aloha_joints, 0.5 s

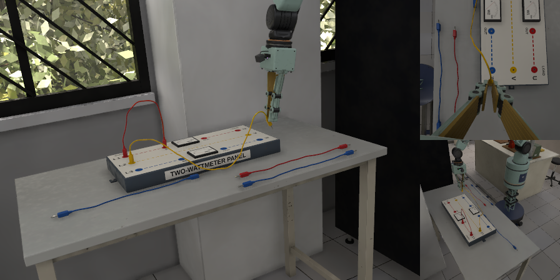R joints 91 46 98 15 35 -94, 73 -819 136, 15 -3 -99, -15 -99 1, 11. Torso joints 221. Camera 895 408 521, -40 -87 -30, -89 44 -9
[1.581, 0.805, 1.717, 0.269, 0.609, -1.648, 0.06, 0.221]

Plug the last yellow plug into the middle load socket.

[1.682, 0.919, 1.554, 0.765, 0.794, -2.086, 0.00, 0.221]
